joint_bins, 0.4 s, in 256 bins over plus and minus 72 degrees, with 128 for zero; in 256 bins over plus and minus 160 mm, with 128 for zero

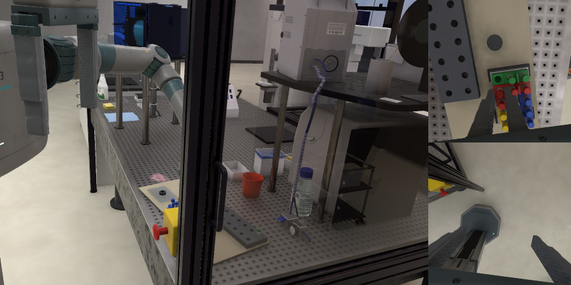R joints 126 50 -81 130 -48 101 -93, 358 -219 1446, 0 0 -100, 0 -100 0, 128. L joints 81 72 -122 108 72 -53 -4, 440 481 928, 0 0 -100, -74 -67 0, 19. Torso joints 926. Base. Camera 623 -692 1597, -11 93 -34, 99 14 7

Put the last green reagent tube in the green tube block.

128 128 128 128 128 128 128 255 133 128 132 130 133 120 126 32 128 128 128 128
